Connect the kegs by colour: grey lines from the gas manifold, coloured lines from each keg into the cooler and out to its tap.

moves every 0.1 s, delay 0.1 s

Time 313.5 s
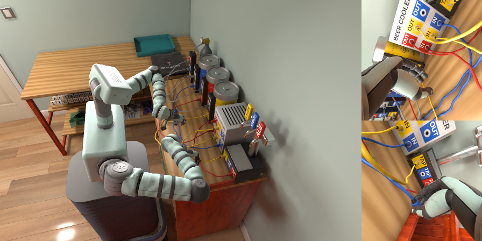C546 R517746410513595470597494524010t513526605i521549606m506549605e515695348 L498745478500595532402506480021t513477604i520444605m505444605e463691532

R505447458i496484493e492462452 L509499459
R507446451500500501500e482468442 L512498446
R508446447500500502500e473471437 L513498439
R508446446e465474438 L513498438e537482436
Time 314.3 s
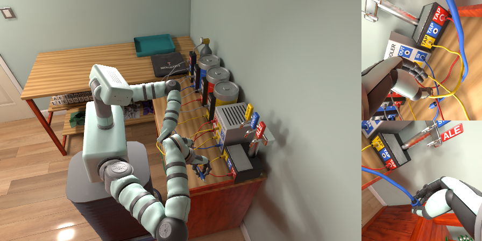C546 R521700366510595470597497524010t513526605i523547606m506549604e484668300 L508745430499594533402506480021t513477604i520444605m505444605e490684482

R502459448499500501500 L507509467e503505467
R503468449499500501500 L503517484
R504478451 L501525495
R503487455t505526490e446484495 L500530500
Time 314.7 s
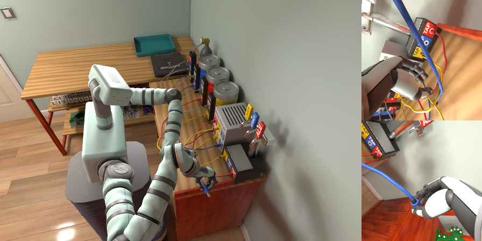C546 R522686343508595470597499523010t513526605i523547606m506549604e455658291 L510752420499594533402506480021t513477604i520444605m505444605e490688472

R502493463499500501500e463492498 L499531501
R502497473 L499530501
R501499484 L499523501
R500499493t505523491i494487494m498491496 L499514501
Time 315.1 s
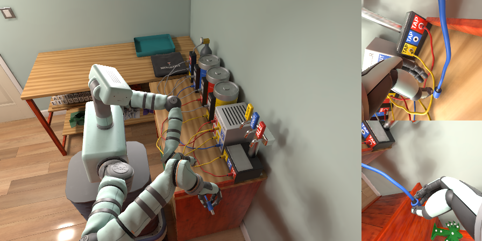C546 R523685330507595470597500523010t513526605i523547606m506549604e442656290 L511765420500594533402506480021t513477604i520444605m505444605e489699471

Rt505521492i494488495m498493497 L499506501
Rt505520493
Ri498488495m500495498
Rt502520493
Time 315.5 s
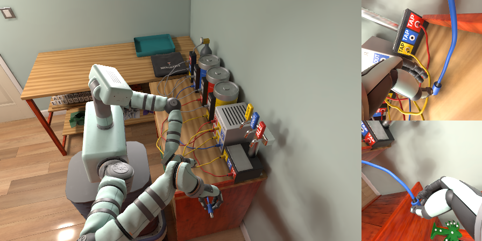C546 R523685330507595469597500523010t516526605i519550606m505547604e442656290 L511767420500595532402506480021t513477604i520444605m505444605e489700471

hold
hold
R498498502
R498498503 L498498502
